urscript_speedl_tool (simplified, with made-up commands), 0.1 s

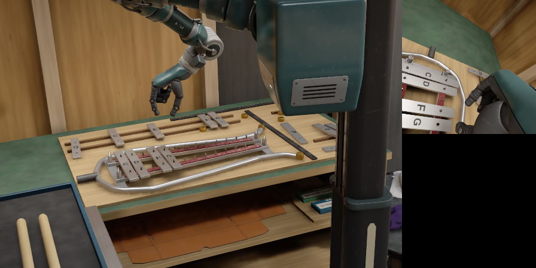R -127 537 1554, -12 99 -1, -99 -12 1, 16, tips 15 25 124, 15 68 126, 7 43 74, -10 40 66, -21 39 60. Base. Camera 692, -2 37 93, 100 5 0

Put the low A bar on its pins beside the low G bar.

speedl(in_tool([-0.034, -0.022, 0.020, 0.03, 0.01, 0.36]), a=5)
rq_move(214)
set_thumb([0.000, 0.000, 0.000])
set_index([0.000, 0.000, 0.000])
set_middle([0.000, 0.000, 0.000])
set_ring([0.000, 0.000, 0.000])
set_little([0.000, 0.000, 0.000])
set_base([0.000, 0.000, 0.00])
